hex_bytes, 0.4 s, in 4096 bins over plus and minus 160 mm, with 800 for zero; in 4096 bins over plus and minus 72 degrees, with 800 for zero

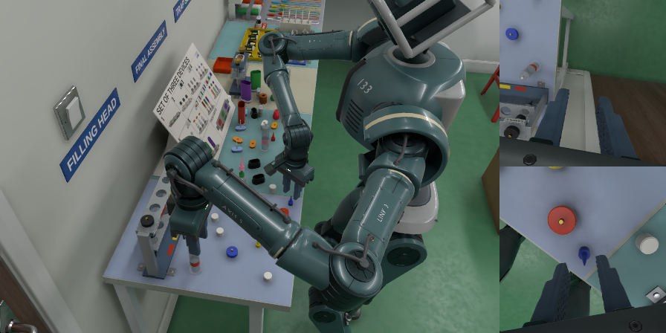R 128 932 880, 0 100 0, -70 0 71, 29. L -97 666 500, 0 100 0, -26 0 -97, 30. Base. Camera 991, 0 69 73, 100 0 0

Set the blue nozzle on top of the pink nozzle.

7F17EF8187FE7F67F3BBD800800800800800800B9B800800800
